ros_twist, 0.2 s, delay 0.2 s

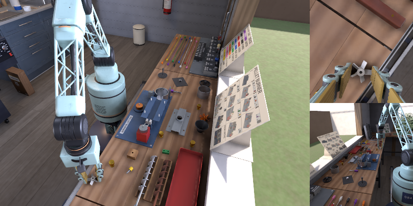R -718 -333 28, 0 0 -100, -44 90 0, 48. Base. Camera -1009 -691 823, 72 20 -66, 30 -95 3

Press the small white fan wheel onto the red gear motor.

twist: {linear: {x: 0.134, y: -0.060, z: 0.121}, angular: {x: -0.01, y: 0.01, z: 0.49}}
gripper: {position: 0.038}
cmd_vel: {linear: {x: 0.000, y: 0.000}, angular: {z: 0.00}}
